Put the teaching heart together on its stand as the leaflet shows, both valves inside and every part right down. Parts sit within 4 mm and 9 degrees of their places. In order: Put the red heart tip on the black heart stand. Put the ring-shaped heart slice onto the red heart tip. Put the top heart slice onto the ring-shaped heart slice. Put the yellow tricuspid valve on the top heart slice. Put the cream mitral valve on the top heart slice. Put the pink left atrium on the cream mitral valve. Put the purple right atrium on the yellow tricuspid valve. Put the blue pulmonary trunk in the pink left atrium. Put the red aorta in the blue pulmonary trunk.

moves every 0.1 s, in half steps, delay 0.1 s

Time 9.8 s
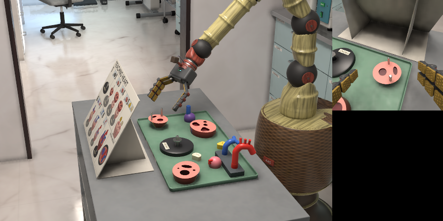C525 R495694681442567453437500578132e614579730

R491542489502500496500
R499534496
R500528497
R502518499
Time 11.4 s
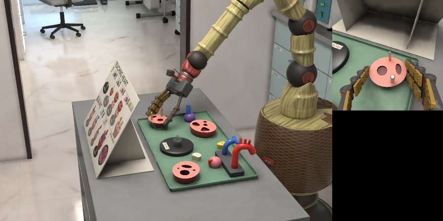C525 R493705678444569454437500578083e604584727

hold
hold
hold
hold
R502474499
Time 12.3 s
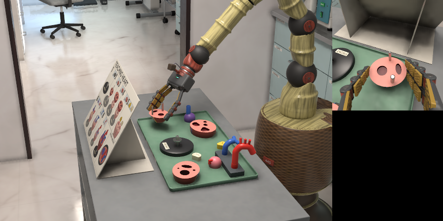C525 R495697674442569456440501580083e609581726

R535462407500524500500
R535470404500524500500
R534470405497524500500
R535470407497522500500
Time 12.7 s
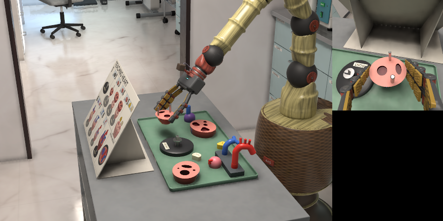C525 R502690655436569467455500589083e617578720

R536470408499522498500
R535476413500522500500
R528480420498520501500
R520494442498514501500
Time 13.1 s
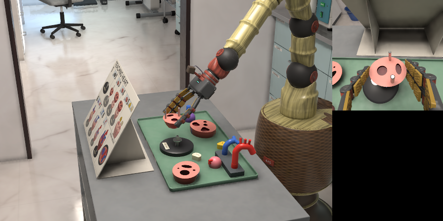C525 R508686639432570476468501595083e619578712

R513508466497508500500
R506516488
R502512499
R503506503500500500500
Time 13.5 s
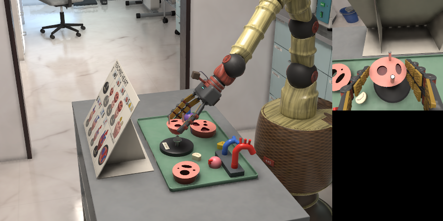C525 R511687630431569481475502597083e618580706

R503502503
R501500502
hold
hold
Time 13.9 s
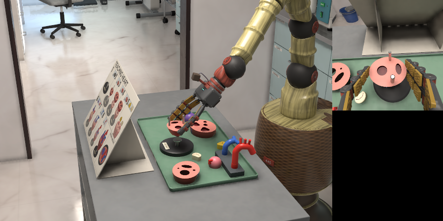C525 R511689630431570481475502597083e618581706

hold
hold
hold
R498496504
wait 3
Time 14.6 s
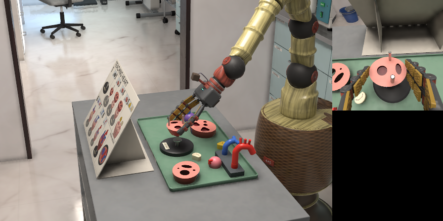C525 R511689630431570481475502597083e618581706

hold
R504500505500502500500
R505504506
R505508506
R503506503
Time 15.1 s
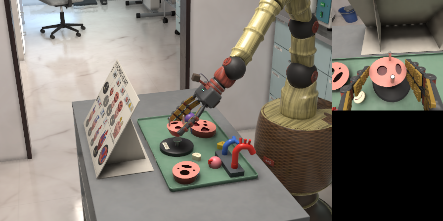C525 R511690630431570482476502597083e618581705

R503504503
R501502502
R501504504
R500506503
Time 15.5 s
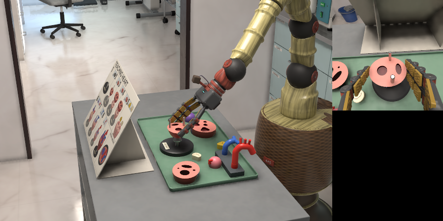C525 R512691630431570482476502597083e618582705

R500508503
R501508502
R501508502
R501508504
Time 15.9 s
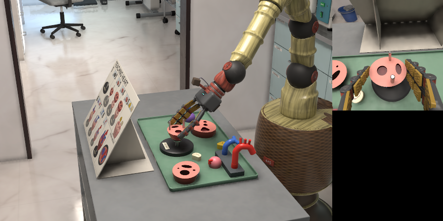C525 R512693630431570482476502597083e617582704

R501508504
hold
hold
R500496503
